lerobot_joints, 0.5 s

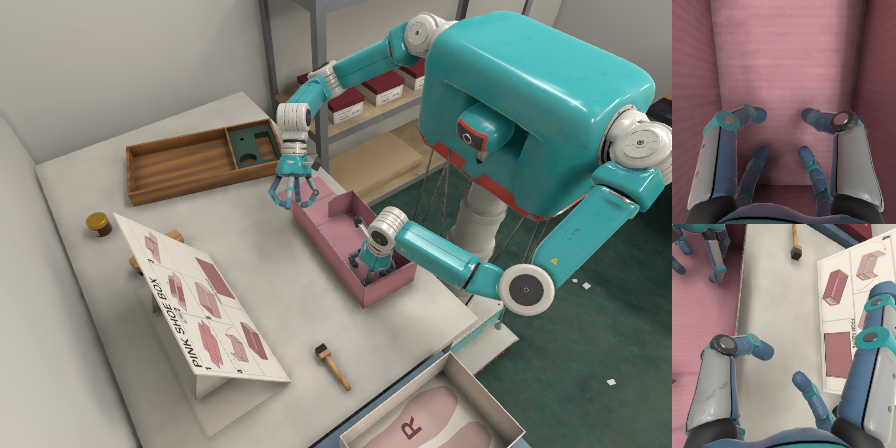R joints 30 49 -28 110 66 -66 82, 493 -204 158, 40 52 -76, 79 -61 -1, 32, tips 0 -23 112, 97 0 108, 0 22 111, -95 0 110. L joints 50 13 -63 85 54 -81 113, 388 -28 20, -1 -23 -97, -75 -64 16, 53, tips 0 34 123, 34 0 123, 0 -33 123, -33 0 123. Torso joints 502. Base. Camera 829 448 927, -38 -54 -75, -81 58 0
{"right_j1.pos": 30.3, "right_j2.pos": 48.8, "right_j3.pos": -27.9, "right_j4.pos": 110.0, "right_j5.pos": 65.8, "right_j6.pos": -66.0, "right_j7.pos": 81.6, "right_grip.pos": 25, "right_thumb_x.pos": 0.0, "right_thumb_y.pos": -23.0, "right_thumb_z.pos": 111.5, "right_index_x.pos": 96.6, "right_index_y.pos": 0.0, "right_index_z.pos": 108.1, "right_middle_x.pos": 0.0, "right_middle_y.pos": 22.0, "right_middle_z.pos": 110.8, "right_ring_x.pos": -95.0, "right_ring_y.pos": 0.0, "right_ring_z.pos": 109.6, "left_j1.pos": 50.0, "left_j2.pos": 12.9, "left_j3.pos": -62.7, "left_j4.pos": 85.3, "left_j5.pos": 54.2, "left_j6.pos": -80.7, "left_j7.pos": 113.4, "left_grip.pos": 42, "left_thumb_x.pos": 0.0, "left_thumb_y.pos": 33.5, "left_thumb_z.pos": 123.2, "left_index_x.pos": 33.6, "left_index_y.pos": 0.0, "left_index_z.pos": 123.0, "left_middle_x.pos": 0.0, "left_middle_y.pos": -32.9, "left_middle_z.pos": 123.0, "left_ring_x.pos": -32.8, "left_ring_y.pos": 0.0, "left_ring_z.pos": 122.9, "t1.pos": 502.1, "forward.pos": 0.0, "left.pos": 0.0, "turn_left.pos": 0.0}

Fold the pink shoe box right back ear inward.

{"right_j1.pos": 24.8, "right_j2.pos": 47.5, "right_j3.pos": -27.5, "right_j4.pos": 108.4, "right_j5.pos": 56.2, "right_j6.pos": -61.9, "right_j7.pos": 88.0, "right_grip.pos": 25, "right_thumb_x.pos": 0.0, "right_thumb_y.pos": -23.0, "right_thumb_z.pos": 111.6, "right_index_x.pos": 95.8, "right_index_y.pos": 0.0, "right_index_z.pos": 108.0, "right_middle_x.pos": 0.0, "right_middle_y.pos": 22.3, "right_middle_z.pos": 110.9, "right_ring_x.pos": -96.6, "right_ring_y.pos": 0.0, "right_ring_z.pos": 108.1, "left_j1.pos": 49.0, "left_j2.pos": 13.0, "left_j3.pos": -63.1, "left_j4.pos": 84.3, "left_j5.pos": 53.8, "left_j6.pos": -79.1, "left_j7.pos": 112.5, "left_grip.pos": 50, "left_thumb_x.pos": 0.0, "left_thumb_y.pos": 33.8, "left_thumb_z.pos": 123.3, "left_index_x.pos": 33.6, "left_index_y.pos": 0.0, "left_index_z.pos": 122.8, "left_middle_x.pos": 0.0, "left_middle_y.pos": -42.4, "left_middle_z.pos": 124.5, "left_ring_x.pos": -43.9, "left_ring_y.pos": 0.0, "left_ring_z.pos": 124.9, "t1.pos": 501.5, "forward.pos": 0.1, "left.pos": 0.0, "turn_left.pos": 0.0}
